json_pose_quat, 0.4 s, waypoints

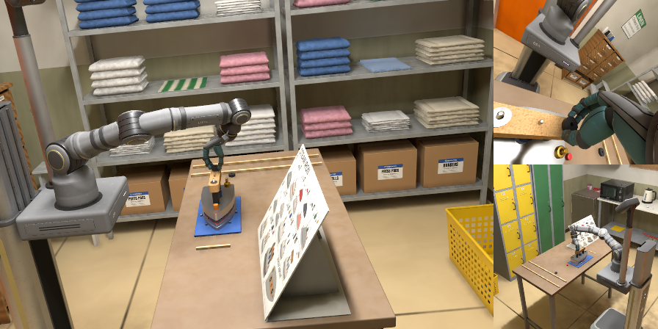R 505 53 154, 0 0 -100, -83 55 0, 20, tips 13 23 104, 20 55 105, 5 55 105. Base. Camera 641 -1437 728, -2 93 -36, 100 -1 -9
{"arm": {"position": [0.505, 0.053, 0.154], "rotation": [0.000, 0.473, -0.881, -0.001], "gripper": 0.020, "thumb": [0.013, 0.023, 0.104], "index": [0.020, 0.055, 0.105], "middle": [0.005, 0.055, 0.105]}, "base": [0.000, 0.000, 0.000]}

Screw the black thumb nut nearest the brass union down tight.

{"arm": {"position": [0.505, 0.054, 0.155], "rotation": [0.001, 0.114, -0.994, 0.000], "gripper": 0.005, "thumb": [0.014, 0.037, 0.101], "index": [0.019, 0.049, 0.103], "middle": [0.005, 0.050, 0.103]}}
